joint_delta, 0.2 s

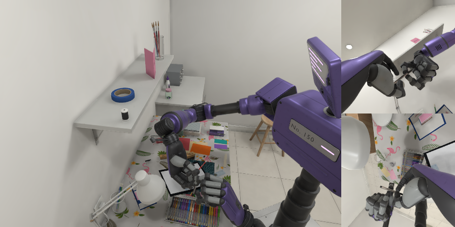R joints 65 41 -49 96 110 -86 110, 682 -112 274, -41 91 -10, 19 -2 -98, 0, tips 29 67 196, 32 93 198, 11 78 113, -17 74 101, -38 72 92. L joints 14 10 -35 116 -21 6 28, 709 -82 283, 78 -62 -9, 2 18 -98, 12, tips 29 -55 196, 30 -110 198, 11 -76 130, -17 -71 116, -38 -69 104. Torso joints 392. Camera 1043 527 1149, -28 -79 -54, -94 34 -1

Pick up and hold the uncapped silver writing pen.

R501497499494504495495500t501504499i501496498m500500500r500500500l501499501 L501495500497498496497501t500500500i500500500m500500500r500500500l501500501
